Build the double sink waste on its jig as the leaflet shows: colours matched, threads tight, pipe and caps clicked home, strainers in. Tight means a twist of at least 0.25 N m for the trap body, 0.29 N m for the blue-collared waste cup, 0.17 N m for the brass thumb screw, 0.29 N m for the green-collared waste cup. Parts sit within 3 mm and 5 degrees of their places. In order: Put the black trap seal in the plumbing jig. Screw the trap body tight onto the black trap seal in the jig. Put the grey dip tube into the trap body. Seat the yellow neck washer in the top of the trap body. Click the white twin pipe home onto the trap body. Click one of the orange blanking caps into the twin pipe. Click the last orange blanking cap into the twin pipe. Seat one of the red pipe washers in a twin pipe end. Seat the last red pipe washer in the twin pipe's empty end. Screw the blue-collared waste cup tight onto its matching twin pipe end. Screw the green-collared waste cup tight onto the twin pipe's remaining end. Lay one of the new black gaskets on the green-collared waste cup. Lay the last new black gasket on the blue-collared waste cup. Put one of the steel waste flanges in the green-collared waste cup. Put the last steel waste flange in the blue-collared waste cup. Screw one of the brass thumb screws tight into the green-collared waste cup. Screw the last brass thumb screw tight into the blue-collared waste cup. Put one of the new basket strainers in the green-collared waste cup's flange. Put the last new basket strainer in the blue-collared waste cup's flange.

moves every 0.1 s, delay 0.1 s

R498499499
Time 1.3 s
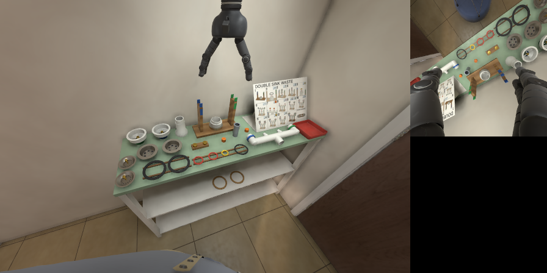C542 R519542387500600499405500532152t500408677i515590678m485590678e588445298 E519542

R498497499
R499491499e499494502
R499484499e500486502
R498477499e499480502
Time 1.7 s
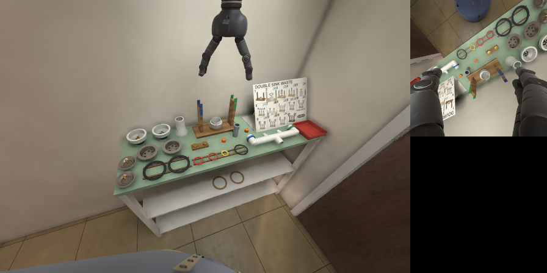C542 R519542387500600499405500532152t500408677i515590678m485590678e588445298 E519542

R498473499e498479501
R498474500e498479501
R499477500e499480502
R499478499e499481503
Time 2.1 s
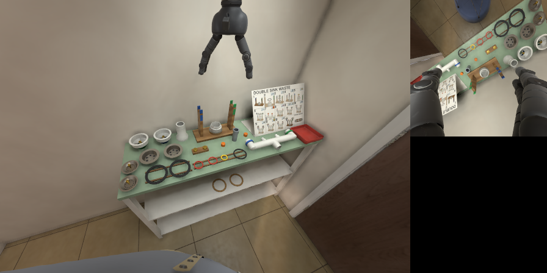C542 R519541387500600500405500532152t500408677i515590678m485590678e588444298 E519542

R498479499e500481502
R498479499e499481502
R498480499e500482503
R498479499e500482503
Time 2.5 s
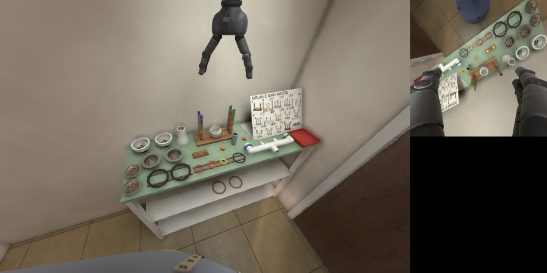C542 R519541387500600499405500532152t500408677i515590678m485590678e588444298 E519542

R499479499e500481502
R499482499e501482503
R498489499e502487505
Re501496505
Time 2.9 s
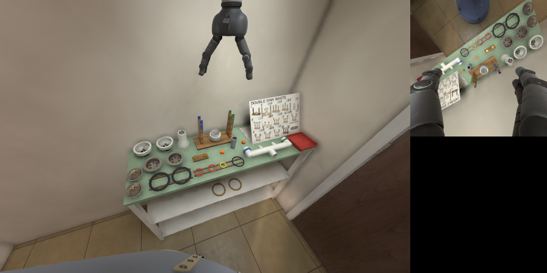C542 R519542387500600499405500532152t500408677i515590678m485590678e588445298 E519542

hold
hold
hold
hold
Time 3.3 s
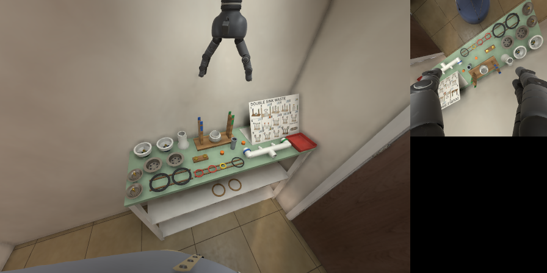C542 R519543387500600499405500532152t500408677i515590678m485590678e588445298 E519542

B500503504
B499514516
B497528533
B495541548
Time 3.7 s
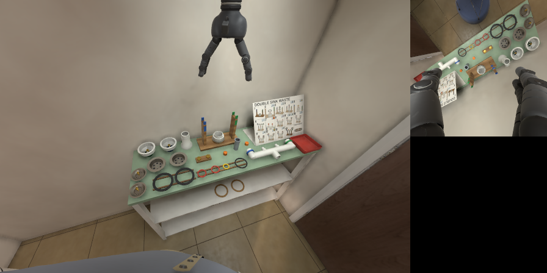C542 R518542388499600500405499532152t500408677i515590678m485590678e585445300 E519542

B494549558
B493551561
B494548556
B496539545
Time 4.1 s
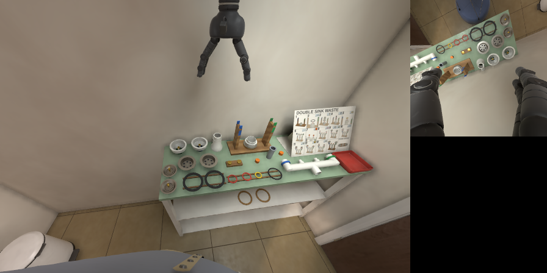C543 R519543387501600499405501532152t500408677i515590678m485590678e589445297 E519542

B497525530
hold
hold
hold
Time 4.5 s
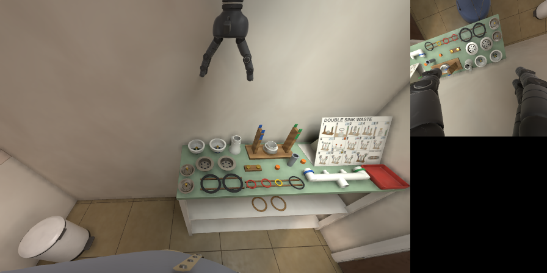C542 R521542387500600499405500532152t500408677i515590678m485590678e590445298 E519542

hold
hold
hold
hold
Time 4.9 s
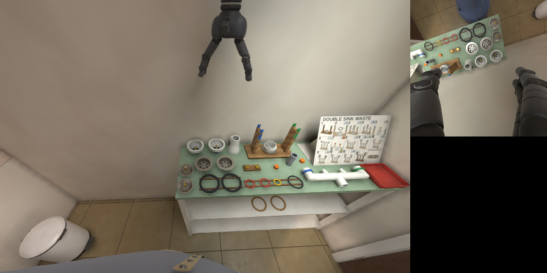C542 R519543387500600499405500532152t500408677i515590678m485590678e588445298 E519542

hold
hold
hold
E496499
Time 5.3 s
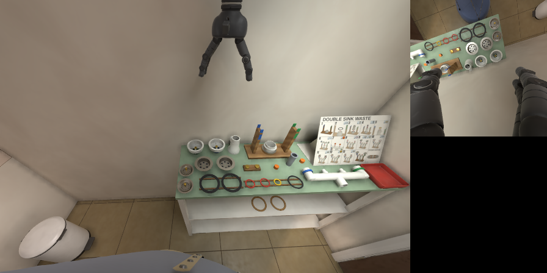C542 R519542387500600499405500532152t500408677i515590678m485590678e588445298 E519542

E476496
E447492
E419487
E409486
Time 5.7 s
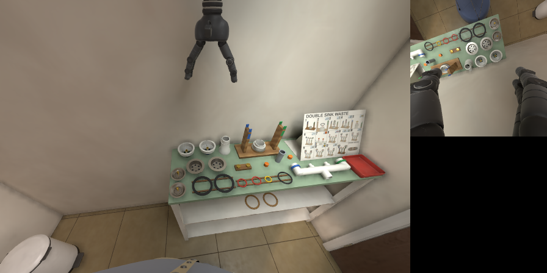C541 R491543388500600499401500515152t500408677i515590678m485590678e575446312 E509541

E420487
E449492
hold
hold
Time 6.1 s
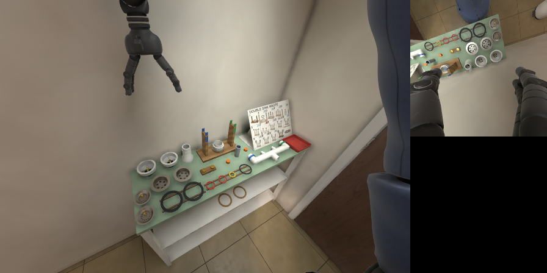C538 R448544379500600499401500487152t500408677i515590678m485590678e549447329 E493538

hold
hold
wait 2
R500492498t500505500i500495500m500495500
R502488498t500512500i500488500m500488500
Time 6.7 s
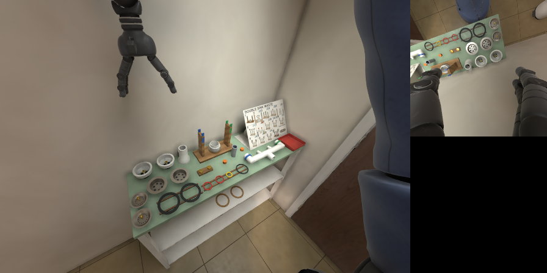C538 R447544378500600499401500486152t500408677i515590678m485590678e548446329 E492538

R511498496500498500500i500489500m500489500
R522514494500494500500t500510499i500489499m500489499
R534529494500490500500t500508500i500489500m500489500
R543537494500486500500t500507500i500489500m500489500e542510511
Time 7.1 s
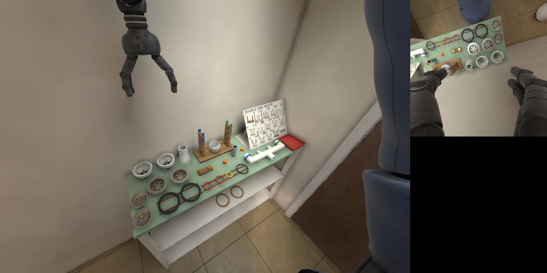C538 R454546377500600500402500480131t500422677i515575678m485575678e559448331 E492538

R547541493500482500500t500506500i500488500m500488500e544510508
R546541492500480500500t500506500i500489500m500489500
R545542493500478500500t500507500i500489500m500489500
R545542495500476500500t500508500i500495500m500495500e539515507
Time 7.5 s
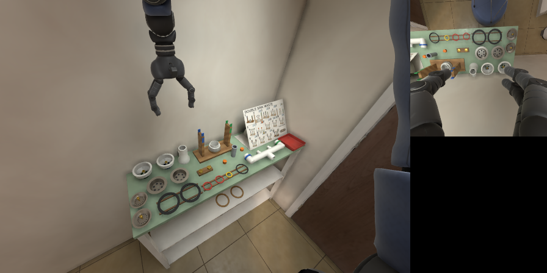C538 R474565375500600500411500454109t500430677i515561678m485561678e578452334 E492538

R546543496500475499500t500509500i500496500m500496500e537514505
R546543496500474499500t500509500i500498500m500498500e536515505
R545544497500473500500t500501500i500496500m500496500e535517505
R545544498500473500500t500511500i500487499m500487499e534519505
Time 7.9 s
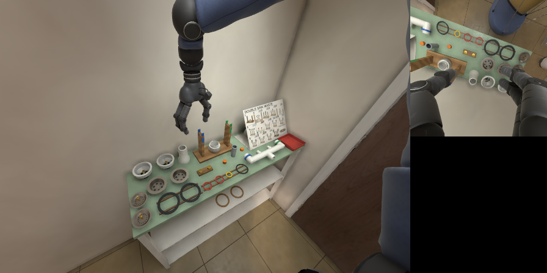C538 R494584374500600500435500424094t500440677i515557678m485557678e593459336 E492538

R545545499501473500500t500503500i500499500m500499500e540532513
R544545500501473500500t500511500i500494500m500494500e542538515
R544545502500473499500t500498499i500506500m500506500
R543545503500473499500
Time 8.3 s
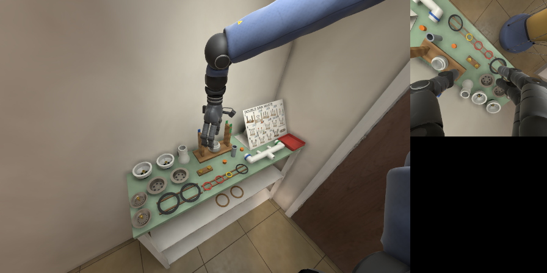C538 R514604374499600500471499404080t500448677i515550678m485550678e609472340 E492538

R542545504501474500500t500495500
R542547504501475500500e529527503
R542547506501476499500e524526504
R541546509501477499500e524528504
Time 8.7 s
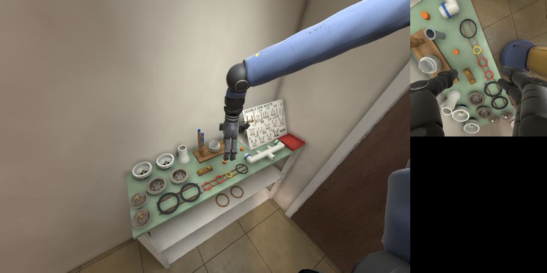C538 R533625376499600499510499401089t500443677i515555678m485555678e621483342 E492538

R540547511501479500500e524530504
R539547512501481500500e524533504
R535543513501485500500e531545504
R530537513501488500500e536558503
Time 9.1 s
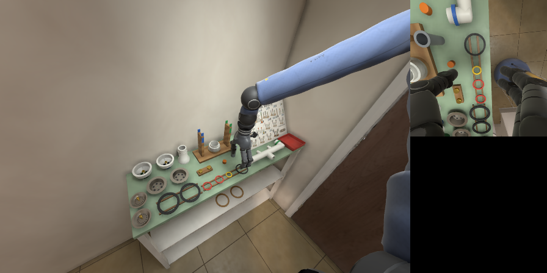C538 R550646381499600499540499408089t500443677i515555678m485555678e632498344 E492538

R522528511501493499500e531554502
R514519508501497499500e522539500
R505508504e512520499
R500501500
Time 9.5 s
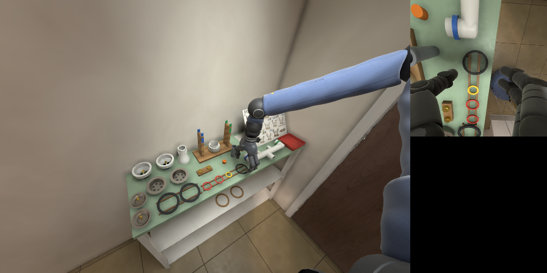C538 R559658386499600499549499413089t500443677i515555678m485555678e641515344 E492538

hold
hold
hold
hold
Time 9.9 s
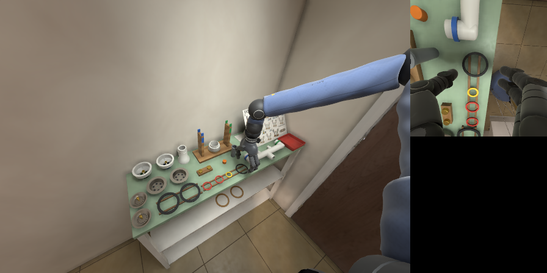C538 R559658386500600500549500413089t500443677i515555678m485555678e641515344 E492538

hold
hold
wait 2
R498498499
R498497498
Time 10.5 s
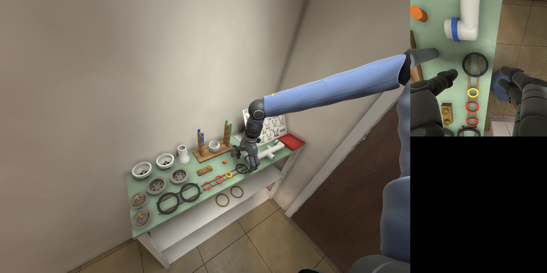C538 R559658386500600500548500413089t500443677i515555678m485555678e641515344 E492538

R498497498
hold
hold
R499500499
R498506502e505515502
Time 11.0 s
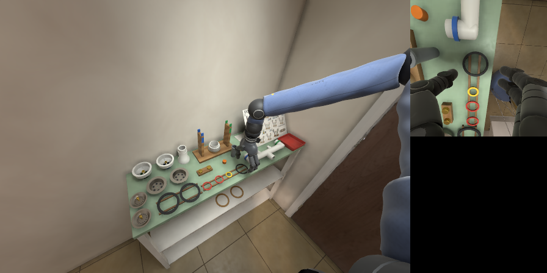C538 R559658386500600500548500413089t500443677i515555678m485555678e641515344 E492538

R498513505e506528505
R499518506e507533505
R499519504e507534504
R499519502e506531503
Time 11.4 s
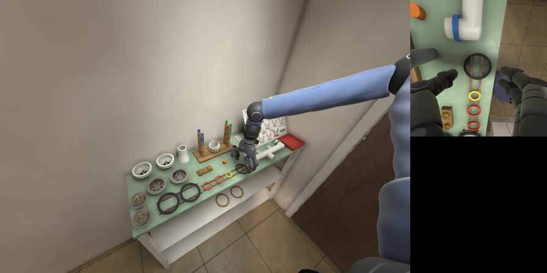C538 R558664388500600499549499413089t500443677i515555678m485555678e643527346 E492538

R498516500e505528502
R498509499e505520500
R499502499
hold
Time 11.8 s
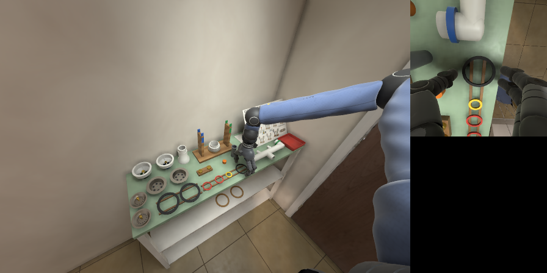C538 R558670389500600499549500413089t500443677i515555678m485555678e644534347 E492538

hold
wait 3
R499499499
R500501499
R500503499
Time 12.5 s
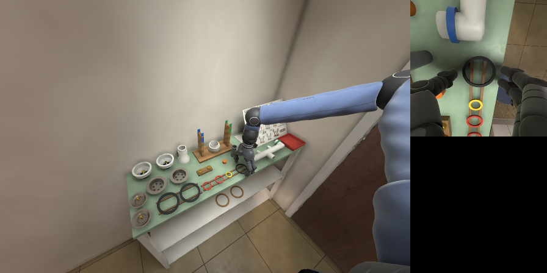C538 R558670389500600500549500413089t500443677i515555678m485555678e644534347 E492538

R500503500
R499503499
R499503499
R499503499
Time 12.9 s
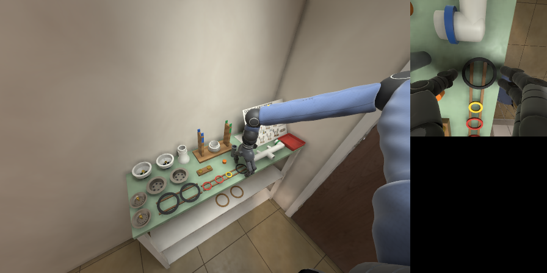C538 R558672389500600500548500413089t500443677i515555678m485555678e644536347 E492538

R499503499
R499498499
hold
hold
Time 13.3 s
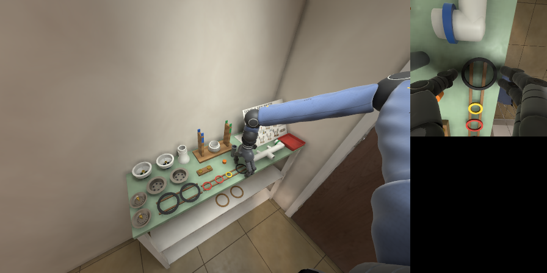C538 R558673389500600499549499413090t500443677i515555678m485555678e644536348 E492538

hold
hold
hold
R499498499
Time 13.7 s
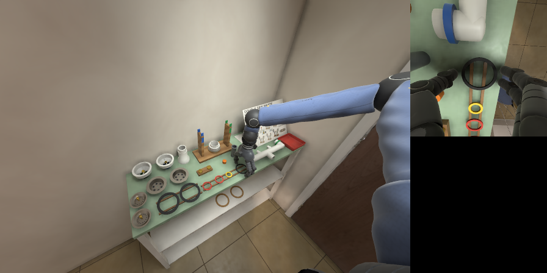C538 R558673389500600500549500413090t500443677i515555678m485555678e644536347 E492538

R499497499500499500500
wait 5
R500499499
hold
hold
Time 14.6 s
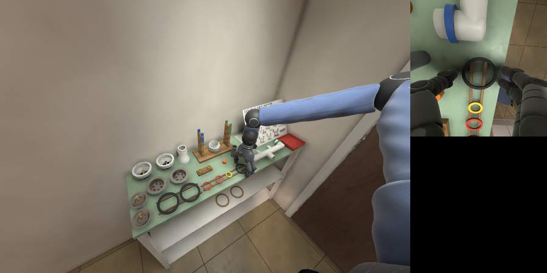C538 R558672389500600500549500413090t500443677i515555678m485555678e644536347 E492538

hold
Rt500508500i500491501m500491501
Rt500512500i500487501m500487501
Rt500511500i500488500m500488500
Rt500501500i500499500m500499500
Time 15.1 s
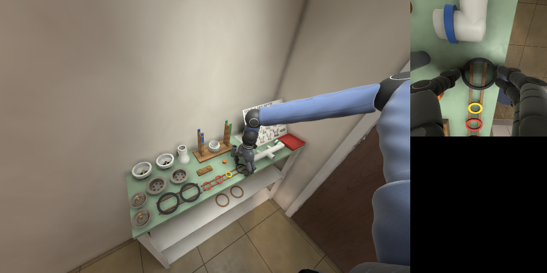C538 R558672389500600500549500413071t500452677i515546679m485546679e644536347 E492538

hold
Rt500502500i500499500m500499500
hold
hold
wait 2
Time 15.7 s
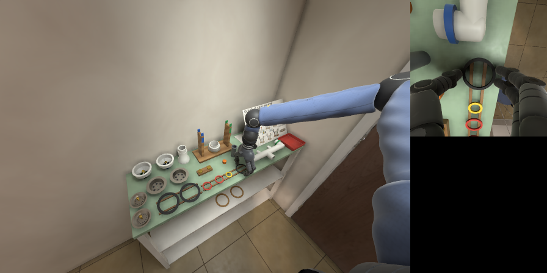C538 R558672389500600500549500413069t500453677i515545678m485545678e644536347 E492538

R499489498
R499479499
R494471503500499500500
R488469507500497500500
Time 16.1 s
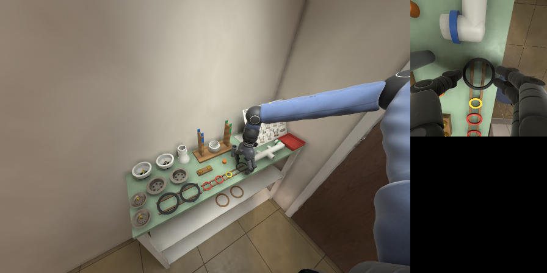C538 R558665390500600500550500413069t500453677i515545678m485545678e645532346 E492538

R479468513500495499500e483483510
R474471517500494499500e477482514
R469474522500494500500e471483517
R467478525500493500500e468488519
